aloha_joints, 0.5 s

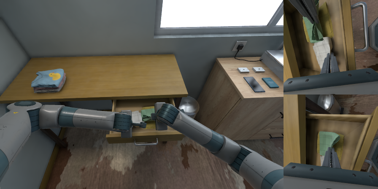R joints 26 26 -53 118 16 -91 -33, 555 -102 792, 47 8 -88, -88 0 -47, 3. L joints 59 25 -101 112 28 -78 7, 533 41 759, 43 -8 -90, -90 0 -43, 4. Torso joints 767. Base. Head -3 49. Camera 133 -4 1489, 66 -3 -75, -5 -100 0
[1.031, 0.436, -1.766, 1.962, 0.482, -1.361, 0.130, 0.03, 0.449, 0.449, -0.919, 2.051, 0.271, -1.586, -0.571, 0.02, 0.767, 0.000, 0.000, 0.000, -0.050, 0.851]

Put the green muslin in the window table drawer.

[1.039, 0.431, -1.781, 1.954, 0.488, -1.349, 0.139, 0.05, 0.442, 0.453, -0.921, 2.050, 0.266, -1.579, -0.570, 0.00, 0.767, 0.000, 0.000, 0.000, -0.051, 0.851]
